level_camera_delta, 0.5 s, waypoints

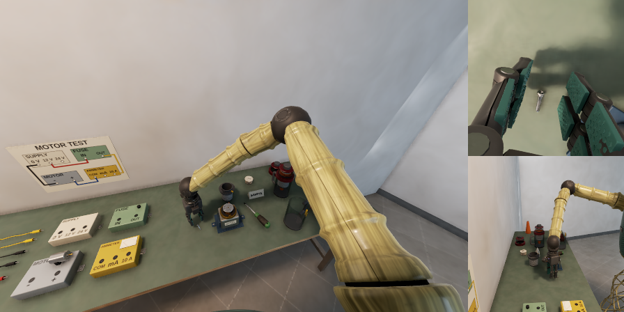R -202 723 501, -2 100 2, 84 0 54, 41. Base. Camera 1618, 0 55 83, 100 0 0

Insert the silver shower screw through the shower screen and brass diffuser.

R501529500500500500487 B500500500
